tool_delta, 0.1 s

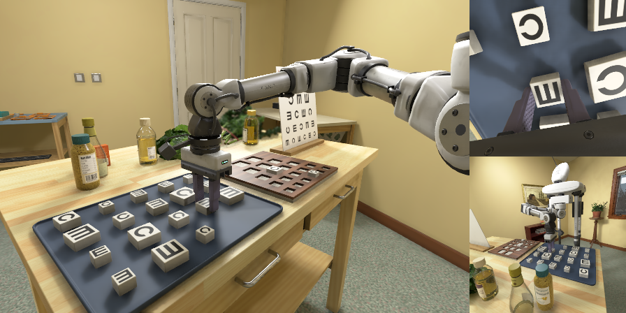R -60 263 519, 0 100 0, -76 0 65, 36. Base. Camera 288, 0 29 96, 100 -1 0

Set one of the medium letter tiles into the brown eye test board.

R497500485500500500465
